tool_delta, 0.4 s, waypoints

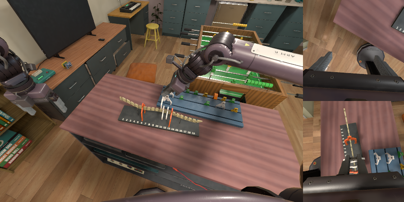R 63 424 409, -50 85 17, 32 0 95, 17. L -410 409 294, 0 100 0, 99 0 11, 110. Base. Head -7 50. Camera 675, 0 77 64, 100 0 0

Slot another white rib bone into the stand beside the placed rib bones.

R514494509506500491483 L500500500 B500500500
